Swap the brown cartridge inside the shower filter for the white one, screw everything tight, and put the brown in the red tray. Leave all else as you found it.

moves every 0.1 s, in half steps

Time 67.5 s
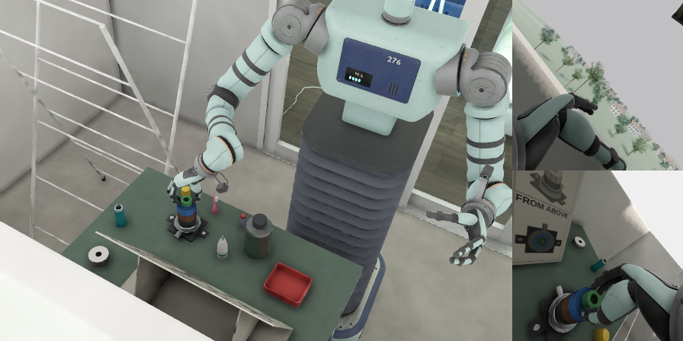C545 R471768483500600500400500502029t512518605i520560605m505561605e491741555 L599695404404486476475501597081t513510603i518411604m503411605e663750486

R500500502498498500500t500504500i500495500m500496500
R500500502t500504500i500495500m500496500
R500500502500496500500t500499500i500495500m500496500
R500500500500492500500t500499500i500495500m500496500
R500500500500486500500i500499500m500495500
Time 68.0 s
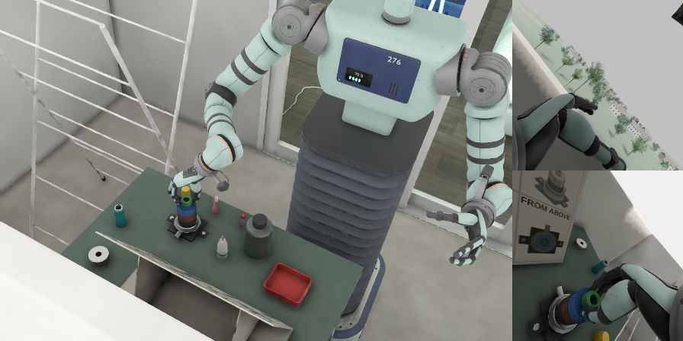C545 R470768483500600500400500497024t513518605i521554606m505555605e490739556 L599695404404486476475501597081t513510603i518411604m503411605e663750486

R500502502500466500500t500506499i499498499m500499500e453464530
R502502502500442500500t501513497i499496498m500498498
R502500502500418500500t501519495i499492497m500495497
R500500502500402498500
R500500502500394498500i499492498m500494498
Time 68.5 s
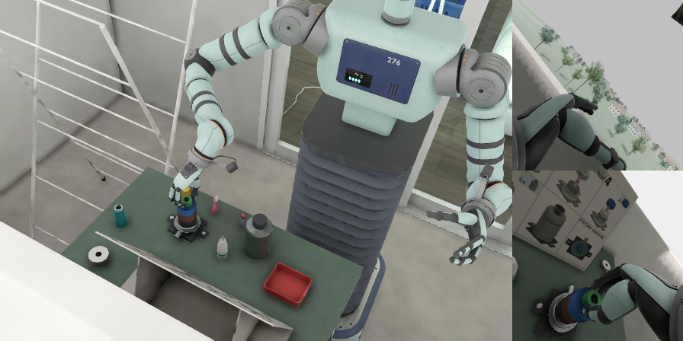C545 R471768483500600501426500433021t513521604i521554605m505555604e474723570 L599694405404486476475501597081t513510603i518411604m503411605e663750486

R500500502500392498500
R500500502500392498500
R500500502498392498500i498491498
R498500502498400498500e469416479
R496500502500410498500
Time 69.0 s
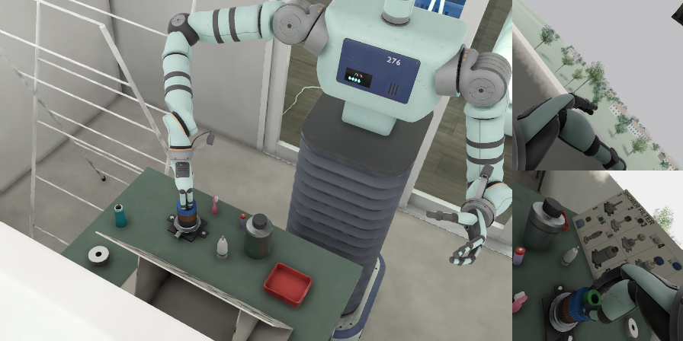C545 R471768483499600501516501401020t514522604i521555606m505555605e464699574 L599694404404486476475501597081t513510603i518411604m503411605e663750486

R494500502500408498500
R496498502500398498500
R498498500498394498500t498514496i498489496m500492497
R500498500498392498500
R500496500500392500500
